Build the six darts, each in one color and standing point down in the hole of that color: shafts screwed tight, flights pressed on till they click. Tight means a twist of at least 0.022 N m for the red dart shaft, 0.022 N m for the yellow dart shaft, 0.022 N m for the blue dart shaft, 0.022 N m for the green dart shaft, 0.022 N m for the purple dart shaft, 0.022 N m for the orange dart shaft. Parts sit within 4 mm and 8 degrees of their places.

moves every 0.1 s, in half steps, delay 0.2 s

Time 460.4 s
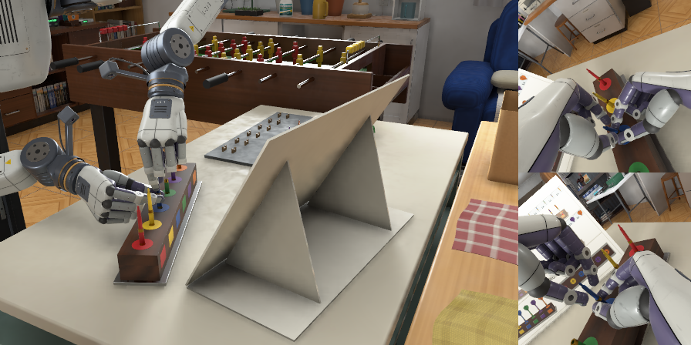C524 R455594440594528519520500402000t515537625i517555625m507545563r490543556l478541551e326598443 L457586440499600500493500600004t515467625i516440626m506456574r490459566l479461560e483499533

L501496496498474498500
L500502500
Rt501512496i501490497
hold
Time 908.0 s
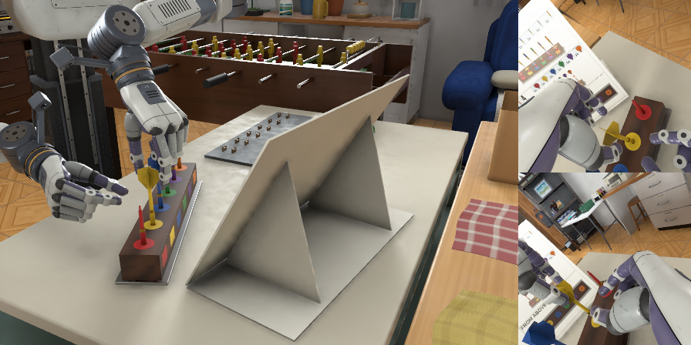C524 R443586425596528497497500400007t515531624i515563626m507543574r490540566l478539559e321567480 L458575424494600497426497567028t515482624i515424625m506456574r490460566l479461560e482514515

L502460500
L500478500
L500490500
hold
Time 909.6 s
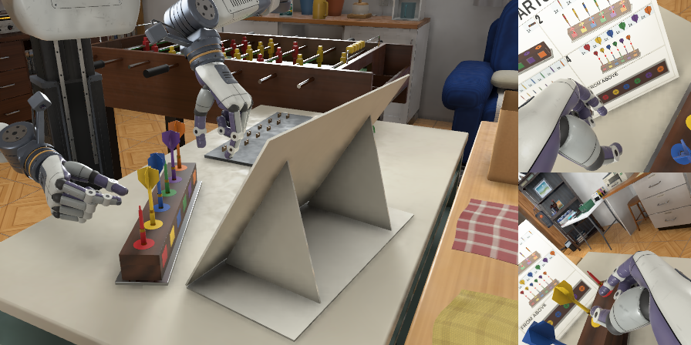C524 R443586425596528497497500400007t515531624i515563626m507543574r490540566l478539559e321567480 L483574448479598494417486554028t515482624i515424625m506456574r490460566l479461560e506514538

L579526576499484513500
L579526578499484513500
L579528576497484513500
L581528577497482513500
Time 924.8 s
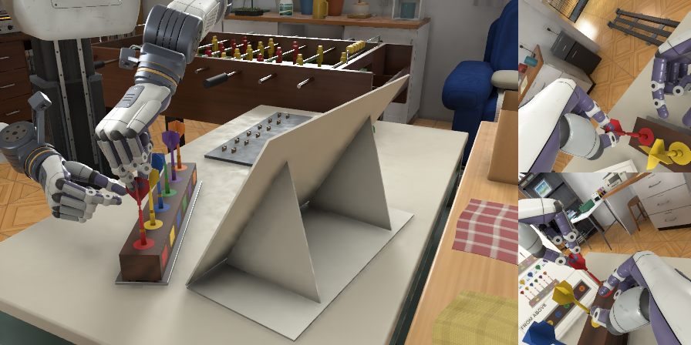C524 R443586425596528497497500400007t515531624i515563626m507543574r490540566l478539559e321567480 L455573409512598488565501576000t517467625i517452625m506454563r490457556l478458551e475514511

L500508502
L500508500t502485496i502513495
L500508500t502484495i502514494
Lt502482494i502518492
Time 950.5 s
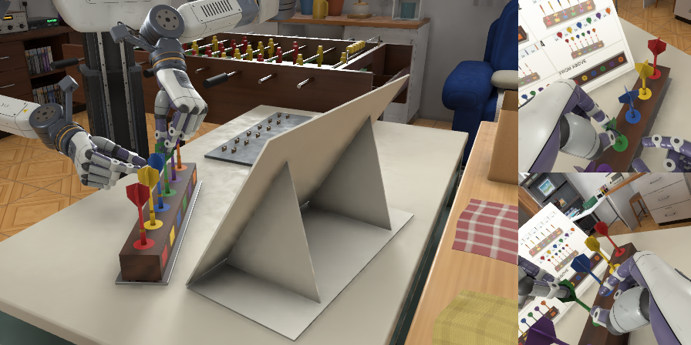C524 R444586456596528497497500400007t515531624i515563626m507543574r490540566l478539559e326566518 L459576455473594480425492565000t517464623i517449625m506455563r490457556l478458551e509518542

Lt502478490i504521490
L500500500t501485495i502512495
L500504500t501488496i502509497
hold
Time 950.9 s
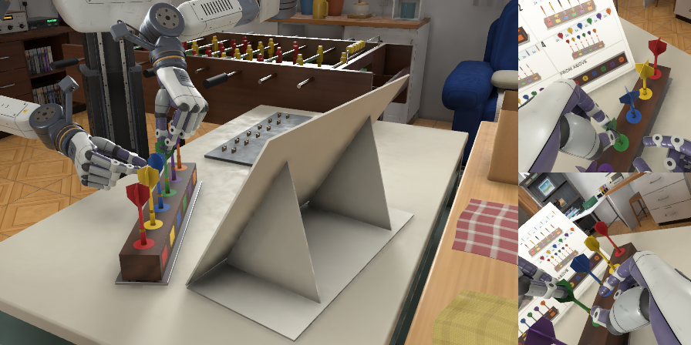C524 R444586455596528497497500400007t515531624i515563626m507543574r490540566l478539559e326566518 L459576455473594480425492565000t516464624i517450625m506455563r490457556l478458551e510517542

Lt501489496i502511496
hold
hold
Lt501494498i501505498
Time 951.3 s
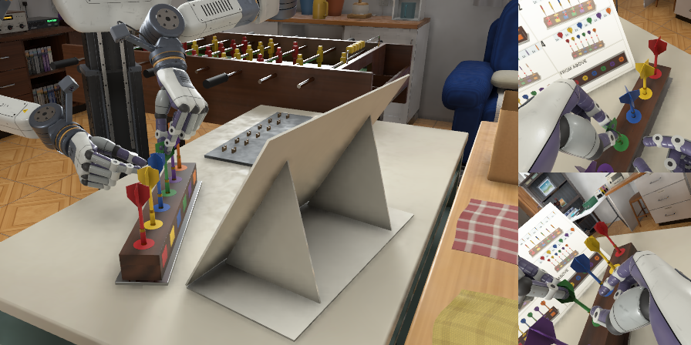C524 R444586455596528497497500400007t515531624i515563626m507543574r490540566l478539559e326566518 L459576455473594480425492565000t516465624i517449626m506455563r490457556l478458551e509517542

Lt501500500i501500500
Lt500502500i500498500
Lt500504500i500496500
Lt499510500i498483500m500501503r500501502l500501501
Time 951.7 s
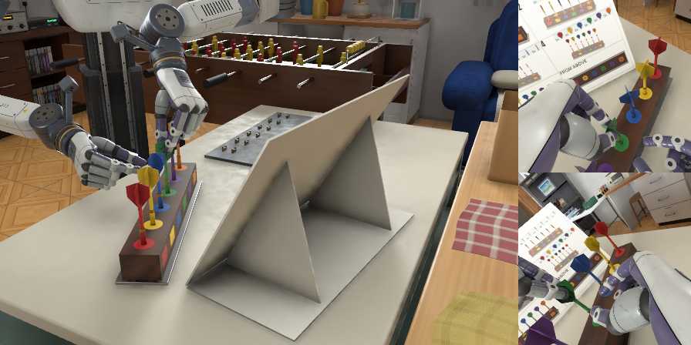C524 R444586455596528497497500400007t515531624i515563626m507543574r490540566l478539559e326566518 L459576455473594480425492565000t517466624i517448626m506455563r490457556l478458551e509517542

Lt499523500i498473499m500501507r500504503l501502505
Lt499518500i498478499m500501508r500501505l500502503
Lt499507500i499489499r500501504l501502506
Li500499500m500500505r500500506l500501504
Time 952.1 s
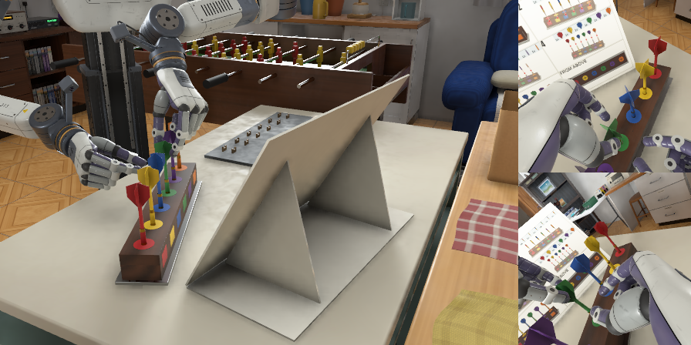C524 R444586455596528497497500400007t515531624i515563626m507543574r490540566l478539559e326566518 L459576455473594480425492565023t516480624i516428626m506456567r490459558l479459553e509517542

Lr500501505l501501504
Lr500500504l500500502
Lm500500501r500500502
Ll500500501
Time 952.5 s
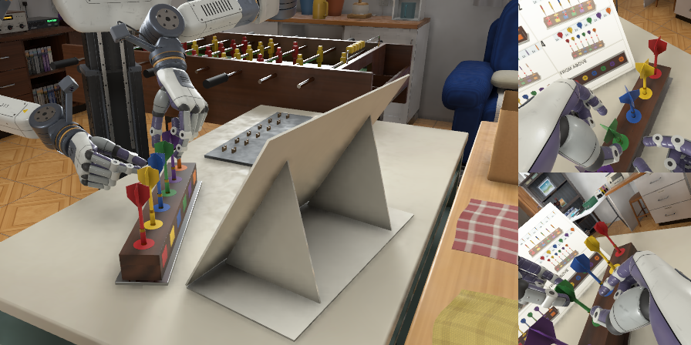C524 R444586455596528497497500400007t515531624i515563626m507543574r490540566l478539559e326566518 L459576455473594480425492565028t515483624i515423625m506456573r490460564l479461558e509517542

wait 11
L500494500
L502484502
L505470503
L507456505
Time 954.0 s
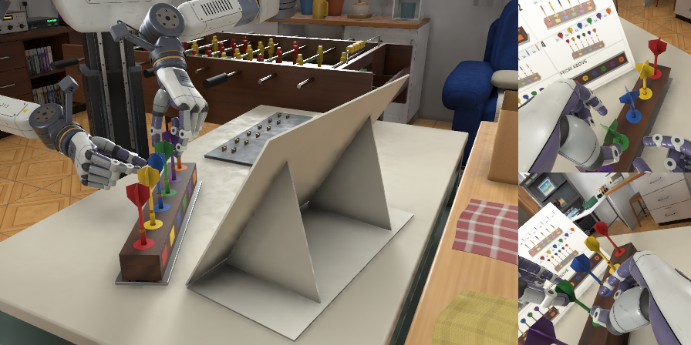C524 R444586455596528497497500400007t515531624i515563626m507543574r490540566l478539559e326566518 L459575455473594480425492565028t515483624i515424625m506456574r490460566l479461560e510517542

L507454507
L505462505
L501478504500500500500
L502490500
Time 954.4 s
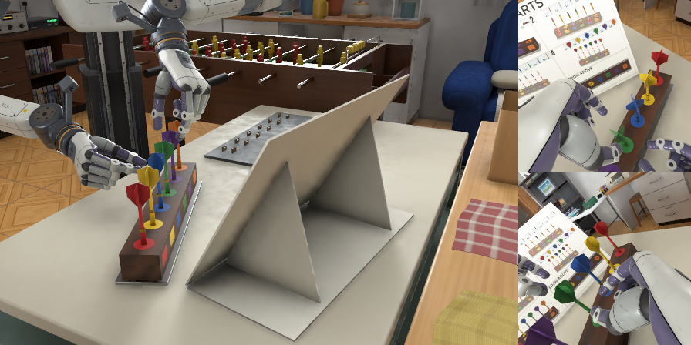C524 R444586455596528497497500400007t515531624i515563626m507543574r490540566l478539559e326566518 L460568456473594480425492565028t515483624i515424625m506456574r490460566l479461560e512513542

hold
hold
hold
R492496502 L500490500
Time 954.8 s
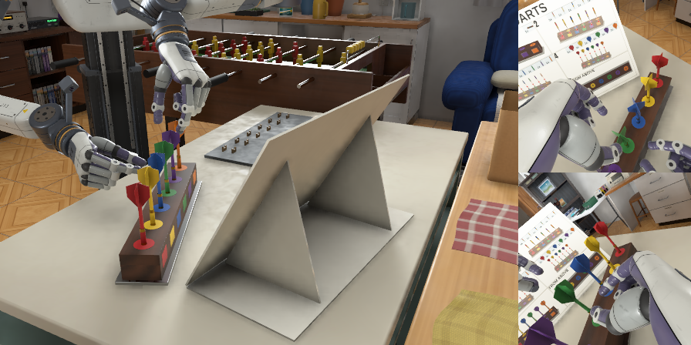C524 R444586455596528497497500400007t515531624i515563626m507543574r490540566l478539559e326566518 L461565456473594480425492565028t515483624i515424625m506456574r490460566l479461560e512512542

R480492504 L500478500
R465484507 L500456500
R451478510 L498438500
R445472511 L498428500
R447474511 L500432500
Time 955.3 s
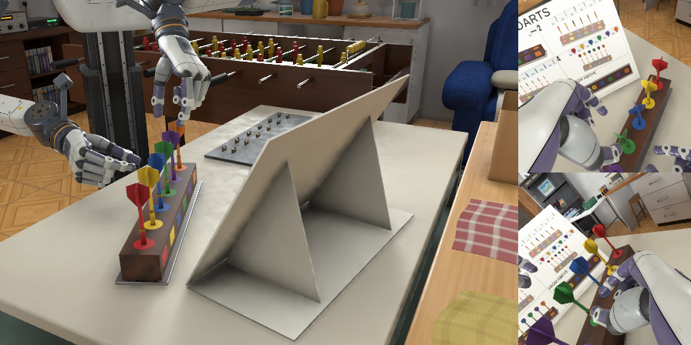C524 R440584456596528497497500400007t515531624i515563626m507543574r490540566l478539559e322564519 L461561456473594480425492565028t515483624i515424625m506456574r490460566l479461560e513509542

R461480508 L500448500
R475488505 L500466500
L500484500
R496498501
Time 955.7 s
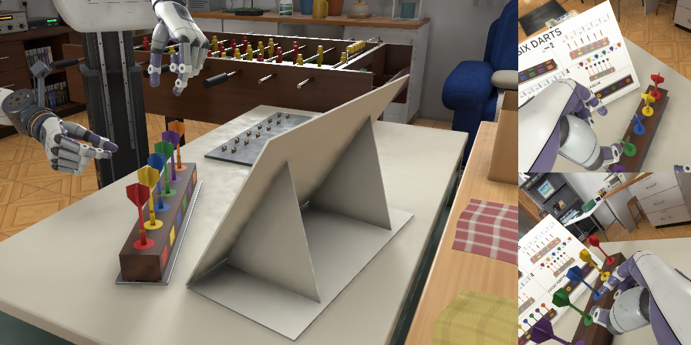C524 R430579458596528497497500400007t515531624i515563626m507543574r490540566l478539559e312559521 L461547456473594480425492565028t515483624i515424625m506456574r490460566l479461560e514502542

hold
hold
hold
hold
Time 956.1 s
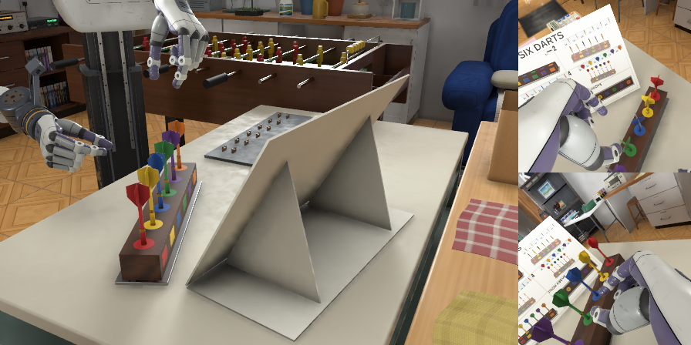C524 R428578459596528497497500400007t515531624i515563626m507543574r490540566l478539559e310558521 L461545456473594480425492565028t515483624i515424625m506456574r490460566l479461560e514501542

hold
hold
hold
hold
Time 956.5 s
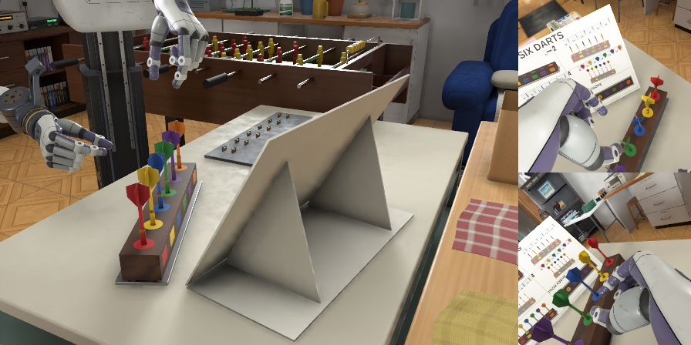C524 R428578459596528497497500400007t515531624i515563626m507543574r490540566l478539559e310558521 L460545456473594480425492565028t515483624i515424625m506456574r490460566l479461560e514501542

hold
hold
hold
hold
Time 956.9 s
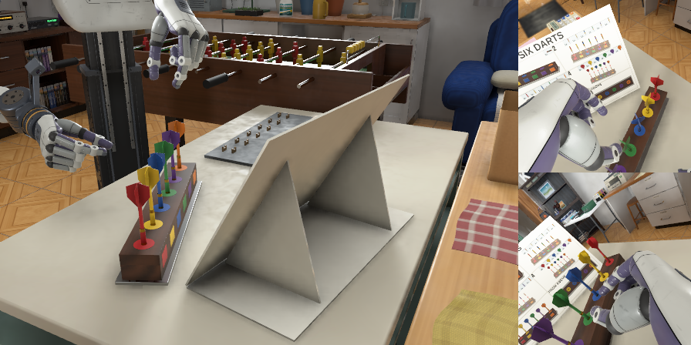C524 R428578459596528497497500400007t515531624i515563626m507543574r490540566l478539559e310558521 L461545456473594480425492565028t515483624i515424625m506456574r490460566l479461560e514501542

done
